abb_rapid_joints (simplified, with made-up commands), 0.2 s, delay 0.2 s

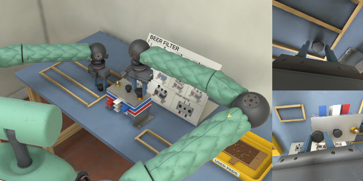R joints 115 45 -100 115 -71 90 -96, 672 -149 176, 0 0 -100, 27 96 0, 40. L joints 101 35 -102 96 98 -84 43, 822 112 27, 0 0 -100, -29 -96 0, 52. Torso joints 464. Camera -460 -528 1145, 73 26 -63, 32 -95 -1
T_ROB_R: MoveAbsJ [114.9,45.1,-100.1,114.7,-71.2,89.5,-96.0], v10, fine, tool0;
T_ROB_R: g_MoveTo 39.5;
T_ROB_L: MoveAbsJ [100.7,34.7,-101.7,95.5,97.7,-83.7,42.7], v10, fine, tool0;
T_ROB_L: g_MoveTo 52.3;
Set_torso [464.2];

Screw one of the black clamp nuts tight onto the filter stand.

T_ROB_R: MoveAbsJ [119.0,44.5,-105.1,114.8,-69.7,86.9,-46.4], v100, fine, tool0;
T_ROB_R: g_MoveTo 28.5;
